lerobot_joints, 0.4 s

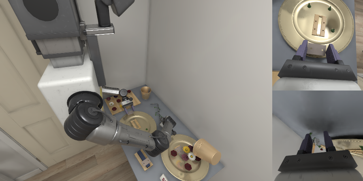R joints 48 8 -90 51 -89 33 -95, 529 49 39, 9 59 -80, -81 -43 -40, 36. L joints -24 26 -5 104 73 -62 96, 274 218 62, 20 -74 -64, -97 -26 0, 57. Torso joints 671. Base. Camera 151 -542 975, 17 73 -66, 97 -23 0
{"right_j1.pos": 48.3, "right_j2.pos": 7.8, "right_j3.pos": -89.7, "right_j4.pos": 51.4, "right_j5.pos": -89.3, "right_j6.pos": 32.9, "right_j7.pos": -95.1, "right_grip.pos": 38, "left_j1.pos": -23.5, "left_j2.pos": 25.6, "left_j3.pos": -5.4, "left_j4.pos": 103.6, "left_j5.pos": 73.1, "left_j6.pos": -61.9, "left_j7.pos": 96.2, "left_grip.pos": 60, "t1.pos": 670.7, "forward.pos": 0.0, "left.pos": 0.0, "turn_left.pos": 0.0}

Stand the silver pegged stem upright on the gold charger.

{"right_j1.pos": 48.3, "right_j2.pos": 8.0, "right_j3.pos": -89.9, "right_j4.pos": 51.7, "right_j5.pos": -89.8, "right_j6.pos": 32.5, "right_j7.pos": -94.2, "right_grip.pos": 0, "left_j1.pos": -23.5, "left_j2.pos": 25.6, "left_j3.pos": -5.4, "left_j4.pos": 103.6, "left_j5.pos": 73.1, "left_j6.pos": -61.9, "left_j7.pos": 96.2, "left_grip.pos": 49, "t1.pos": 670.7, "forward.pos": -0.2, "left.pos": 0.0, "turn_left.pos": 0.0}
